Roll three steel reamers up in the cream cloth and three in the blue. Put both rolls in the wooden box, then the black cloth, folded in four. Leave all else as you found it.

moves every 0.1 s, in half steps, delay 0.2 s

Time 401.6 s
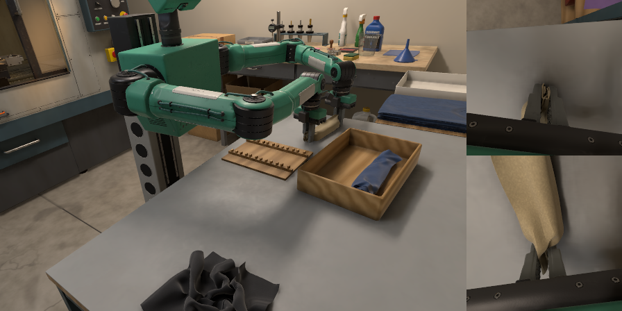C529 R564629509500600499565499424010e508573433 L600631542501600500565500424009e567569629

R499500502500500500495 L497498497500500500495
hold
L496498499
hold
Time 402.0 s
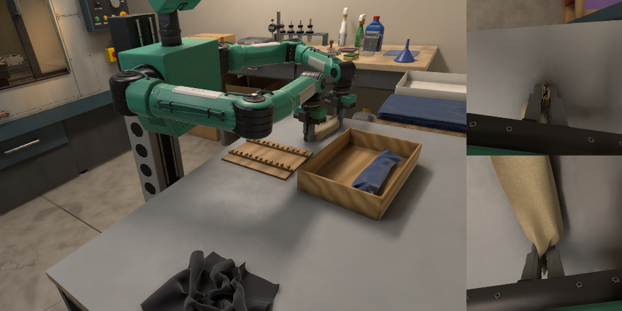C529 R563629509500600499565499424008e508573433 L601631542501600501566500424009e567569629

hold
hold
hold
hold
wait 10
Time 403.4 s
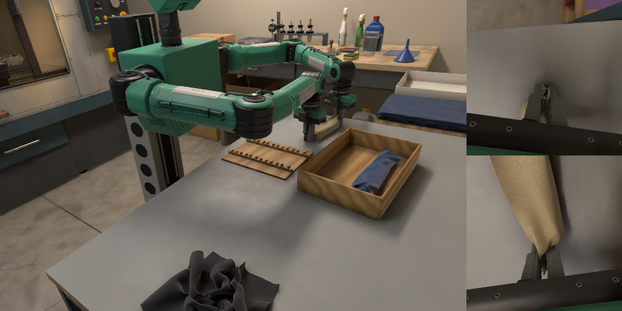C529 R564629509500600499565499424008e508573434 L600631542501600500566500424009e567569629

hold
hold
hold
hold
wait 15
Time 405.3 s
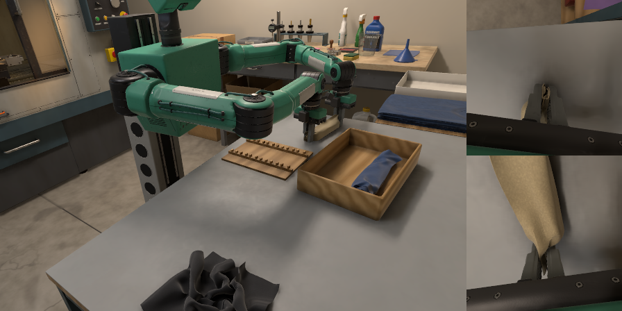C529 R564629509500600499565499424008e508573434 L600631542501600500566500424009e567569629

hold
hold
hold
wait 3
R499498502 L496494499
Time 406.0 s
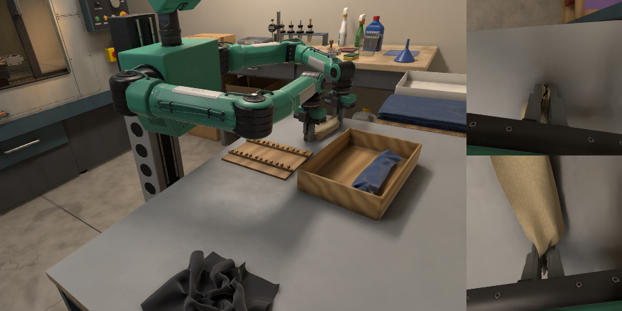C529 R564629509500600499565499424008e508573434 L600631542501600500566500424009e567569629

R499494502 L496488499
R499484502 L497480497
R499476502 L497474497
R499470502 L495470497
R499468502 L496468499
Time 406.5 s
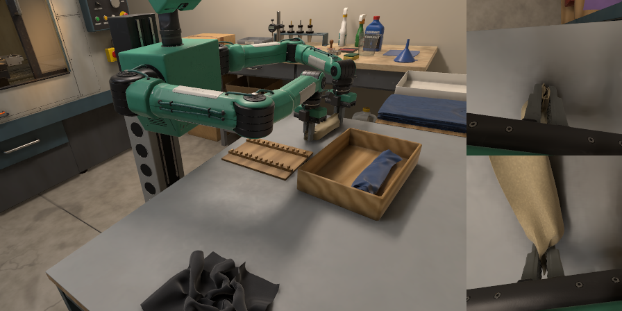C529 R564627509499600499565500424008e508572433 L601628542501600500566500424009e567568629

R499468502 L496468499
R499470502 L496470499
R499476502 L495476497
R499482502 L497482497
